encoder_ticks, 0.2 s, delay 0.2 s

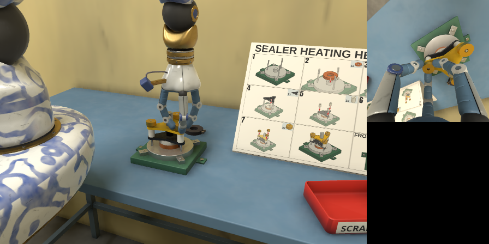R joints 57 28 27 129 -28 28 -37, 353 -189 104, 0 0 -100, 87 50 0, 23, tips 0 -19 146, 18 10 147, -17 10 147. Torso joints 585. Base. Camera -280 -458 404, 85 35 -39, 38 -92 0
2696,2370,2360,3518,1732,2368,1622,23,0,-19,146,18,10,147,-17,10,147,585,0,0,2048

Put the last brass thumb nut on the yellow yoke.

2699,2366,2363,3518,1735,2372,1619,26,0,-20,146,18,10,147,-18,11,147,585,0,0,2048
